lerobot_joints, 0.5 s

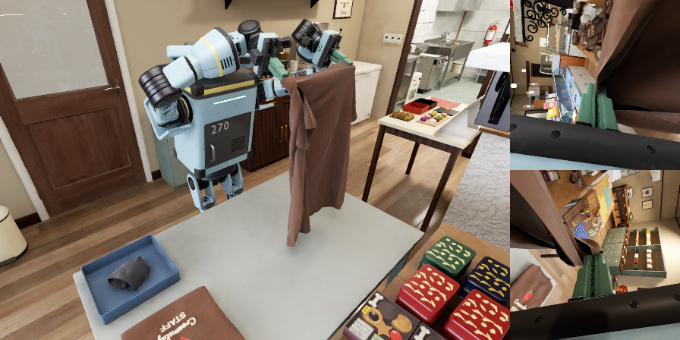R joints 131 26 -80 92 -127 98 160, 549 -153 1482, 90 -24 -36, 35 -9 93, 2. L joints 116 30 -59 99 49 -96 -36, 543 159 1473, 93 0 -37, -37 1 -93, 3. Torso joints 515. Base. Camera 1071 -711 1649, -64 57 -51, 66 75 0
{"right_j1.pos": 130.9, "right_j2.pos": 25.5, "right_j3.pos": -80.1, "right_j4.pos": 91.9, "right_j5.pos": -127.5, "right_j6.pos": 97.6, "right_j7.pos": 159.9, "right_grip.pos": 2, "left_j1.pos": 115.7, "left_j2.pos": 30.2, "left_j3.pos": -58.9, "left_j4.pos": 99.1, "left_j5.pos": 48.7, "left_j6.pos": -95.9, "left_j7.pos": -36.0, "left_grip.pos": 2, "t1.pos": 515.5, "forward.pos": 0.0, "left.pos": 0.0, "turn_left.pos": 0.0}

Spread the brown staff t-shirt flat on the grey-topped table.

{"right_j1.pos": 126.8, "right_j2.pos": 25.2, "right_j3.pos": -81.3, "right_j4.pos": 85.3, "right_j5.pos": -133.3, "right_j6.pos": 86.5, "right_j7.pos": 155.4, "right_grip.pos": 0, "left_j1.pos": 112.4, "left_j2.pos": 29.1, "left_j3.pos": -60.7, "left_j4.pos": 90.6, "left_j5.pos": 41.8, "left_j6.pos": -84.3, "left_j7.pos": -40.2, "left_grip.pos": 0, "t1.pos": 515.5, "forward.pos": 0.0, "left.pos": -0.1, "turn_left.pos": 0.0}
